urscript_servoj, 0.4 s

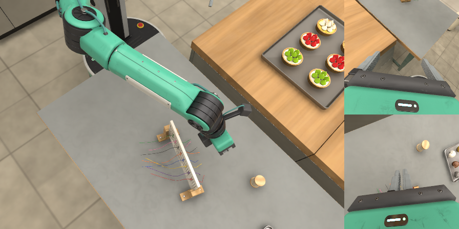R joints 101 27 -108 40 -66 62 -61, 888 -322 111, 42 20 -89, 87 -37 33, 8. L joints 59 36 -48 139 -117 80 31, 451 26 135, 39 -65 -65, -84 -55 4, 110. Torso joints 524. Camera 883 -610 828, -22 32 -92, 72 70 7
servoj([1.7670, 0.4757, -1.8922, 0.7015, -1.1566, 1.0862, -1.0619]) # right
rq_move(236) # right
servoj([1.0252, 0.6295, -0.8400, 2.4199, -2.0409, 1.3959, 0.5476]) # left
rq_move(0) # left
set_torso([0.524])

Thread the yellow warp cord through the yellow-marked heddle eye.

servoj([1.7861, 0.4981, -1.8686, 0.7026, -1.1325, 1.1172, -1.0610]) # right
rq_move(144) # right
